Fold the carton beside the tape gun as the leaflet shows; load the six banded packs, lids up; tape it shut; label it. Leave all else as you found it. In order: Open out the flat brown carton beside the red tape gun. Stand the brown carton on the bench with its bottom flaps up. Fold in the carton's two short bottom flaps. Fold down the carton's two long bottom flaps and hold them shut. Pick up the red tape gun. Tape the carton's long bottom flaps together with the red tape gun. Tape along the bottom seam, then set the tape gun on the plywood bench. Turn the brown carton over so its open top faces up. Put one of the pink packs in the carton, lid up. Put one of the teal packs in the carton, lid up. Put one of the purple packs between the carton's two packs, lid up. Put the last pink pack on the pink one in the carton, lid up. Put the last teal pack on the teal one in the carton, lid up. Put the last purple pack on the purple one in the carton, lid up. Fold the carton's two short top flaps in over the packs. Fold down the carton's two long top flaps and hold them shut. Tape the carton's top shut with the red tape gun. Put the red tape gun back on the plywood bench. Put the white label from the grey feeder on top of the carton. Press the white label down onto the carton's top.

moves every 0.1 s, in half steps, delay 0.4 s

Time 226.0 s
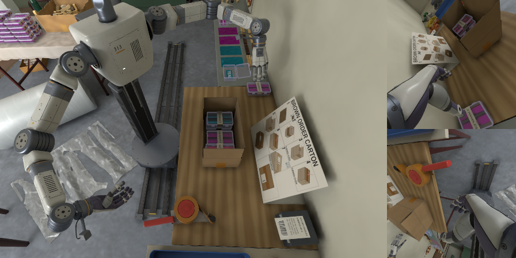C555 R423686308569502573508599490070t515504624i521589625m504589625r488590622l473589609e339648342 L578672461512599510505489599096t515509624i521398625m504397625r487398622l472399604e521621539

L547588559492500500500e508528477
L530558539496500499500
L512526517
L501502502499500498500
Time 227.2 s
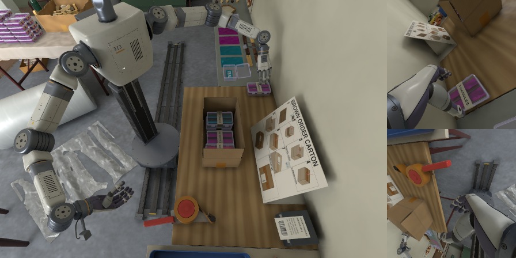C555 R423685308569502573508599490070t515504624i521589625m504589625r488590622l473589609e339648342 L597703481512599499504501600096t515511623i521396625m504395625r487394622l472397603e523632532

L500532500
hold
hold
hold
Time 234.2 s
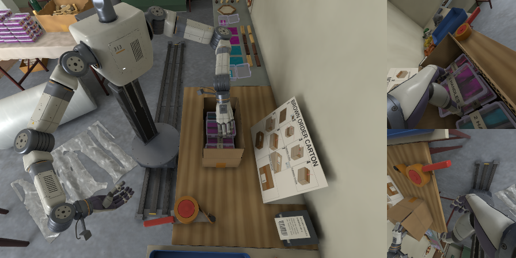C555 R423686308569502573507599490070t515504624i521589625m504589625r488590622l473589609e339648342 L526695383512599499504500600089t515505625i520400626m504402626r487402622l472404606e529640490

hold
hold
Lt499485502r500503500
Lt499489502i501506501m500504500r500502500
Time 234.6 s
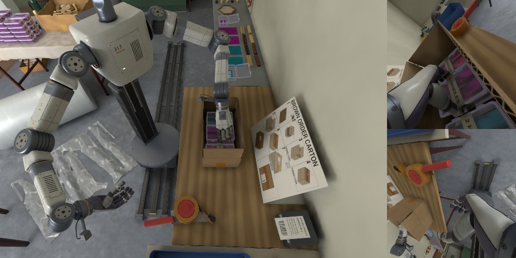C555 R423686308569502573507599490070t515504624i521589625m504589625r488590622l473589609e339648342 L526703383512599499504500600089t515505625i520400626m504402626r487403622l472404606e528643490

Lt500496501i500502501m500501500r500501500
Lt500501500i500499500m500499500r500499500l500499500
Lt500502499i500498499m500498500r500498500l500498499
Lt500501500
Li500499500
Lt500501500m500497500r500497500l500496498
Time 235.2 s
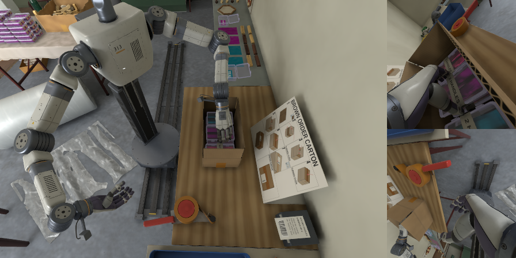C555 R423686308569502573507599490070t515504624i521589625m504589625r488590622l473589609e339648342 L526703383512599499504501600090t515506625i520400626m504402626r487402622l472404606e528644490

Lt500501500m500497500r500496500l500494497
hold
Li501497500
L500494500t500501500
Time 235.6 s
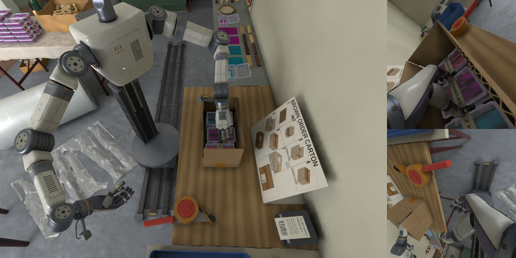C555 R423686308569502573507599490070t515504624i521589625m504589625r488590622l473589609e339648342 L526703384512599499504500600092t515507624i520401626m504400626r487400622l472403606e528644490

L500460500i501497499
L502422499
L514408498
L525424501
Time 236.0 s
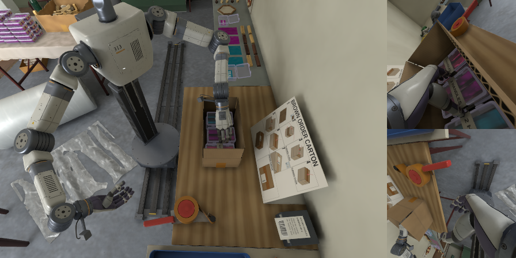C555 R423686308569502573507599490070t515504624i521589625m504589625r488590622l473589609e339648342 L526703384512599499504500600095t515508624i520400626m504397626r487397622l472397603e528643490

L542456500
L552484499i500497499
L556500498t500501500
L546500499
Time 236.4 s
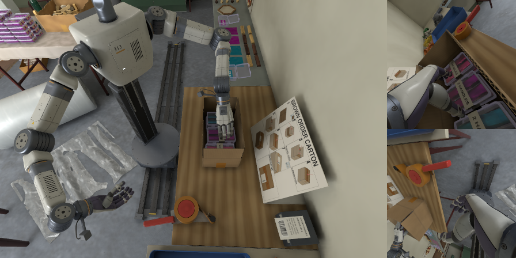C555 R423686308569502573508599490070t515504624i521589625m504589625r488590622l473589609e339648342 L527689383512599499504500600095t515509624i521400626m504397626r487397622l472397603e530638490

L498492501
L444486502l499500500e503490503
L407480503
L397480504
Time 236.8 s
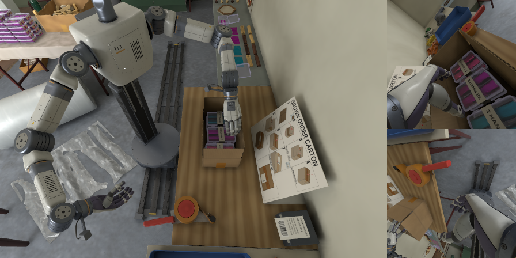C555 R423686308569502573507599490070t515504624i521589625m504589625r488590622l473589609e339648342 L537686383512599499504500600096t515510624i521399626m504397626r487397622l473397603e531636490

L399480503
L405484503
L420490503
L434494503
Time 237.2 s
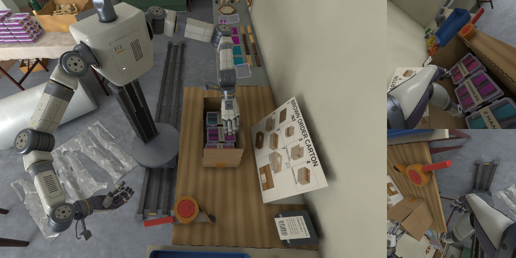C555 R423686308569502573507599490070t515504624i521589625m504589625r488590622l473589609e339648342 L529684384512599499504500600096t515510624i521399626m504397626r487397622l472398603e531635490

L444498502
L454494501
L481476499
L512452498i501497499
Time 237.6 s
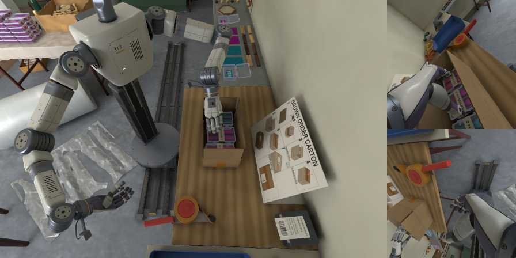C555 R423686308569502573508599490070t515504624i521589625m504589625r488590622l473589609e339648342 L511680384513599499504500600096t515510624i521399626m504397626r487397622l472398604e531636489

L533434498
L537438499
L527458498e507470504
Li500498499e503486503
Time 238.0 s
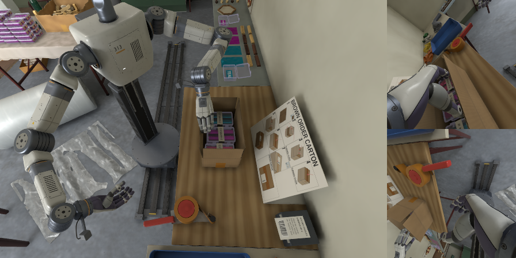C555 R423686308569502573507599490070t515504624i521589625m504589625r488590622l473589609e339648342 L503679385512599500504500600096t515510624i520399626m504397626r487397622l472398604e530636486

hold
hold
hold
hold
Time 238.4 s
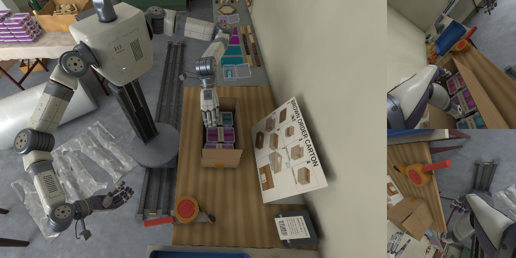C555 R423686308569502573507599490070t515504624i521589625m504589625r488590622l473589609e339648342 L509667385512599499505500600096t515510624i521399626m504397626r487397622l472398604e532630487

hold
L501500502
hold
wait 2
R509496495478486488500t500495500i500506500m500506500r500506500l500507498 L484498501494522521500t500492501i500500499m500505500r500505500l500505503
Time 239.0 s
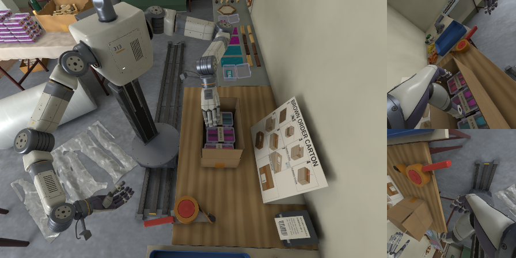C555 R423686308569502573507599490070t515504624i521589625m504589625r488590622l473589609e339648342 L509668384512599499504500600095t515510624i521401626m504397626r487397622l472398604e532630487

R516492489454472478500t500483498i500512500m500518499r500514500l499514494 L466496504487544539500t500486501i500506499m500511500r500511500l500510505
R521488487439460470500t500476494i500528491m500526494r500524494l499525485 L459494508475558547500r500511500
R522486489439458470500t500472489i499531484m500535482r500535482l497529478 L456496513463558544500t500490499i500504498m500511499r500511500l500509503
R522484489441456470500t500475485 L453500518451556540500t500491500i500507499m500511500r500511500l500510502
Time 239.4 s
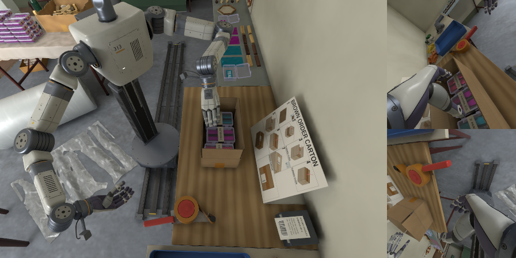C555 R423686308569502573507599490070t515504624i521589625m504589625r488590622l473589609e339648342 L509667385512599499504500600095t515510624i521401626m504397626r487397622l472398604e532630487

R520484490441456472500t500483487i500513490 L451506525443552534500t500489500i500511500m500512500r500511500l500514501
R519482494443454471500t499492492i500507494m500505496r500505496 L452512533437546527500t500488500i500512500m500512500r500512500l500512500
R520480496445452471500t500497496l499503497 L456516540435538520500t500490500i500511500m500512500r500512500l500510500
R518478499447450468500i500503498 L469512530453524512500t500491500i500512500m500512500r500512500l500511500
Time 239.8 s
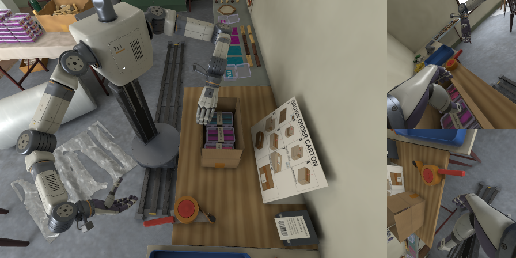C555 R426684306552519583529588462096t515481620i521614619m504615620r488614616l472613596e342649341 L500667386484598486534519592072t515496625i521408626m504409626r487408622l472409608e531636494

R517476501447450468500 Lt500491500i500512500m500512500r500512500l500505500
R516476504450450465500 Lt500490500i500512500m500506500r500506500l500504500
R516474504452450464500 Lt500496500i500506500m500504500r500505500l500503500
R519470507453448462500 Lt500496500i500504500m500502500
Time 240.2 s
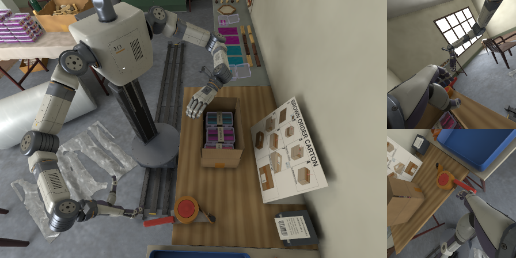C555 R429682304530546584562558447096t515464607i521629607m504630608r487631604l469624585e346649340 L490668391457579456553561559043t515482625i521422625m504426625r487425622l473425609e521657506

R518468511454448459500 Lt500496498i500503499m500503499
R519466515458448456500 L501500502t500499500i501501500m500501500
R517464516461448453500 Lt500499500
R518462518466450450500e520510498
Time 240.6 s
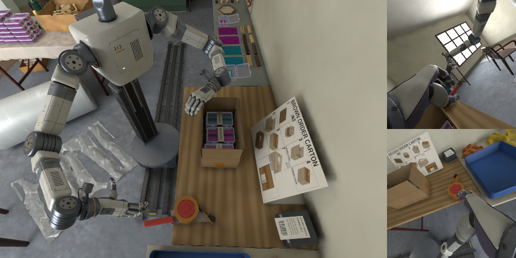C555 R432678305517567572588524458096t515464606i521630607m504630608r487631604l469625583e349650340 L489668392455577454554564555024t515473625i520435626m504434626r487434622l473432610e521657506

R518460518469452447500e523512499
R519458521472454442500e525516501
R517454522477456438500
R516454525483458436500
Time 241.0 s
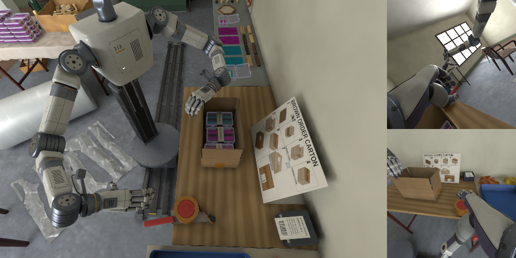C555 R435671307516581557599488489096t515464606i521630607m504630608r487631604l469625583e352652340 L489668392455577454554564555020t515471624i521436626m504436626r487435622l473433610e521657506

R516452525486460433500
R514448525488462431500
R511452524491466436500
R507468517495478456500
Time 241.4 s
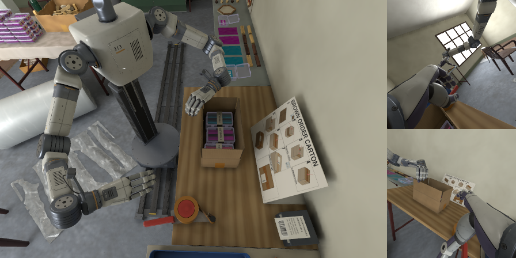C555 R439663311532581549585452523096t515464606i521630607m504630608r487631604l469625583e358656340 L489668392455577454554564555020t515471624i521436626m504436626r487435622l473433610e521658506

R504486507
hold
hold
hold
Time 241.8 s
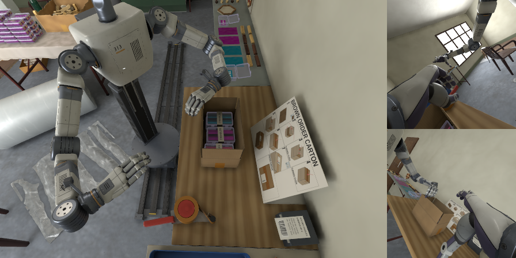C555 R442654315550568553553427543096t515464606i521630607m504630608r487631604l469625583e365659341 L489668392455577454554564555020t515471624i521436626m504436626r487435622l473433610e521658506

hold
hold
B501498506
B504496517
